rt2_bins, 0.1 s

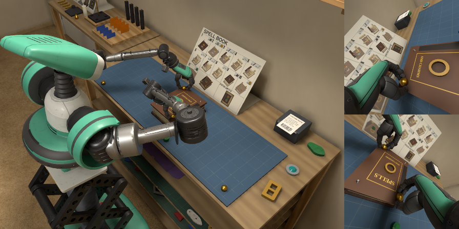R 455 -73 91, -3 -3 -100, 98 -18 -2, 24, tips 15 28 124, 24 66 125, 6 67 125, -10 42 56, -22 42 51. L 632 52 89, 0 3 -100, -71 71 2, 23, tips 16 -28 124, 24 -67 125, 7 -66 125, -10 -42 57, -22 -42 52. Base. Camera -193 -859 1081, 46 56 -70, 77 -63 0

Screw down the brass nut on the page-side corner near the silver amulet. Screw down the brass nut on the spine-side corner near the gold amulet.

0 128 128 128 128 129 167 188 128 128 128 128 128 128 128 128 128 128 128 128 128 128 129 128 128 129 128 128 167 192 128 129 128 128 128 128 128 128 128 128 128 128 128 128 128 128 128 128
